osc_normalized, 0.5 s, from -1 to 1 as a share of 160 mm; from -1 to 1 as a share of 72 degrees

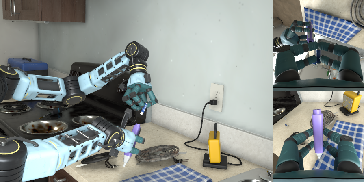R 521 226 136, 20 89 -41, 94 -29 -17, 16, tips 19 -17 130, 19 16 131, -19 17 131, -19 -16 130. L 537 300 223, 17 -51 -85, 60 74 -32, 0, tips 19 6 108, 19 -7 108, -19 -11 108, -19 11 109. Camera 688 -821 514, -15 97 -19, 99 16 4

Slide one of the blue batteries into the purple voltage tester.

[-0.004, 0.003, -0.003, -0.013, -0.015, 0.003, 0.97, 0.000, 0.000, 0.000, 0.000, 0.000, 0.000, 0.000, 0.000, 0.000, 0.000, 0.000, 0.000, -0.032, -0.145, -0.080, -0.021, 0.063, 0.051, 1.00, 0.000, 0.000, 0.000, 0.000, 0.000, 0.000, 0.000, 0.000, 0.000, 0.000, 0.000, 0.000]
